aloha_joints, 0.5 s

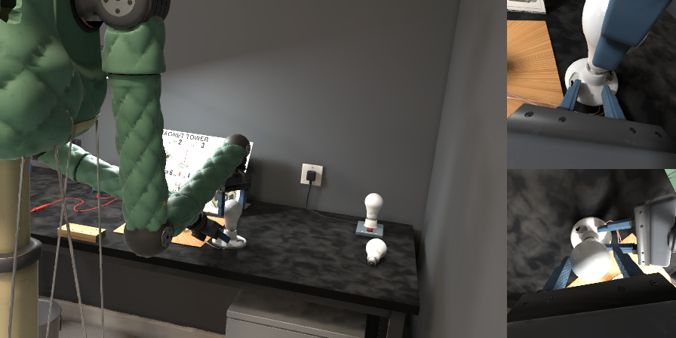R joints 3 3 10 108 3 -110 115, 610 -359 112, 0 0 -100, -83 56 0, 76. L joints 40 2 -100 82 -18 -59 87, 578 -340 27, 71 -41 -57, -49 -87 1, 40. Torso joints 930. Base. Camera -1024 -777 659, 95 21 -23, 23 -97 8
[0.698, 0.031, -1.754, 1.427, -0.310, -1.029, 1.516, 0.36, 0.044, 0.050, 0.181, 1.880, 0.046, -1.925, 2.003, 0.69, 0.930, 0.000, 0.000, 0.000]

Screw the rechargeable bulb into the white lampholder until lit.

[0.698, 0.026, -1.757, 1.415, -0.299, -1.030, 1.507, 0.36, 0.028, 0.218, 0.047, 1.877, 0.231, -1.903, 1.583, 0.69, 0.930, 0.000, 0.000, 0.000]
